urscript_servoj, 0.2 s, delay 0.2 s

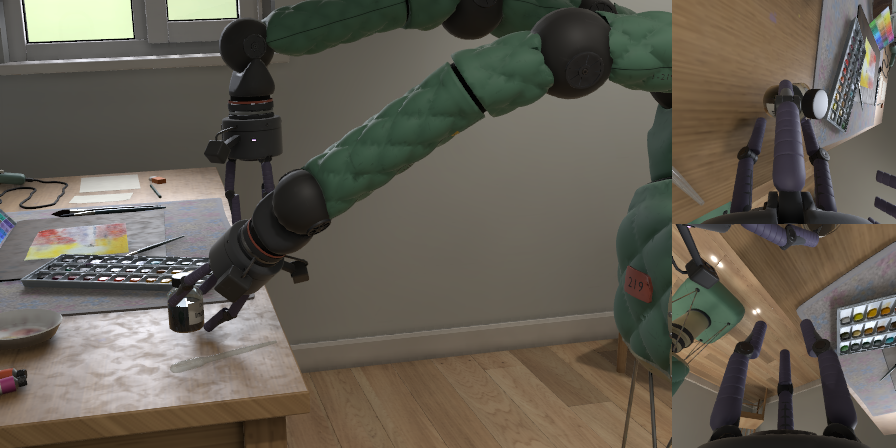R joints -5 64 3 38 -20 77 105, 731 -139 132, 0 0 -100, 100 -9 0, 46. L joints -5 73 5 50 42 21 8, 827 -52 40, 54 -54 -65, 45 -46 76, 54. Torso joints 141. Camera 856 1098 420, -18 -95 -24, -98 20 -3
servoj([-0.0944, 1.1257, 0.0603, 0.6576, -0.3537, 1.3452, 1.8391]) # right
rq_move(140) # right
servoj([-0.0917, 1.2702, 0.0944, 0.8765, 0.7259, 0.3682, 0.1443]) # left
rq_move(120) # left
set_torso([0.141])

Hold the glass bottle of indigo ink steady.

servoj([-0.0939, 1.1289, 0.0594, 0.6550, -0.3538, 1.3453, 1.8386]) # right
servoj([-0.1081, 1.1367, 0.2117, 0.9781, 0.8763, 0.4417, -0.1291]) # left
rq_move(219) # left
